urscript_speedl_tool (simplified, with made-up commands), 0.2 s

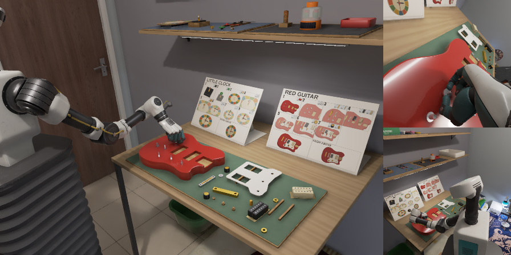R -128 672 1303, 0 100 0, 83 0 -55, 5, tips 18 33 106, 18 61 109, 7 45 62, -10 42 56, -22 41 51. Base. Camera 1504, -3 41 91, 100 8 0

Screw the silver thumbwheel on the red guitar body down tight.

speedl(in_tool([-0.001, 0.001, -0.003, -0.01, 0.00, 0.11]), a=5)
rq_move(238)
set_thumb([-0.001, -0.028, 0.005])
set_index([-0.005, 0.035, 0.013])
set_middle([0.000, 0.000, 0.000])
set_ring([0.000, 0.000, 0.000])
set_little([0.000, 0.000, 0.000])
set_base([0.000, 0.000, 0.00])
